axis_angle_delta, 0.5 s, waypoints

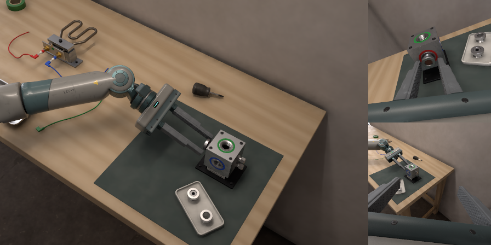R 439 -562 335, 73 54 -43, 57 -82 -6, 128. L 696 -165 62, 2 -93 -36, -97 7 -23, 37. Camera 125 -377 906, 56 26 -78, 48 -87 5

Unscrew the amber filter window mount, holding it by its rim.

right position: 0.0 0.0 0.0
left position: 0.1 0.0 0.2; rotation: -0.07 -1.00 0.00 47.8
